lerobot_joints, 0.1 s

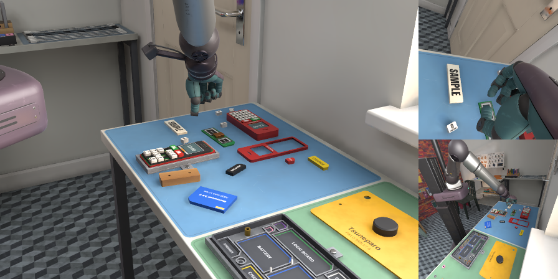R joints 52 64 42 103 18 2 -81, 563 -58 58, 5 8 -100, 88 46 8, 7, tips 18 32 106, 18 62 108, 7 44 74, -10 40 66, -22 39 59. Torso joints 747. Base. Camera -260 -647 450, 76 51 -41, 56 -83 0
{"j1.pos": 52.2, "j2.pos": 63.8, "j3.pos": 42.3, "j4.pos": 103.0, "j5.pos": 17.8, "j6.pos": 2.2, "j7.pos": -81.1, "grip.pos": 7, "thumb_x.pos": 17.6, "thumb_y.pos": 31.7, "thumb_z.pos": 106.3, "index_x.pos": 17.7, "index_y.pos": 62.4, "index_z.pos": 108.2, "middle_x.pos": 6.6, "middle_y.pos": 44.0, "middle_z.pos": 74.3, "ring_x.pos": -10.0, "ring_y.pos": 40.2, "ring_z.pos": 65.9, "little_x.pos": -21.7, "little_y.pos": 39.2, "little_z.pos": 59.4, "t1.pos": 746.5, "forward.pos": 0.0, "left.pos": 0.0, "turn_left.pos": 0.0}

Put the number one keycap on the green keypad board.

{"j1.pos": 34.6, "j2.pos": 58.1, "j3.pos": 32.6, "j4.pos": 102.3, "j5.pos": 43.5, "j6.pos": -19.9, "j7.pos": -64.6, "grip.pos": 7, "thumb_x.pos": 17.6, "thumb_y.pos": 31.7, "thumb_z.pos": 106.3, "index_x.pos": 17.5, "index_y.pos": 62.4, "index_z.pos": 108.1, "middle_x.pos": 6.6, "middle_y.pos": 44.0, "middle_z.pos": 74.4, "ring_x.pos": -10.0, "ring_y.pos": 40.2, "ring_z.pos": 66.1, "little_x.pos": -21.5, "little_y.pos": 39.2, "little_z.pos": 59.5, "t1.pos": 746.1, "forward.pos": -0.2, "left.pos": -0.1, "turn_left.pos": 0.0}
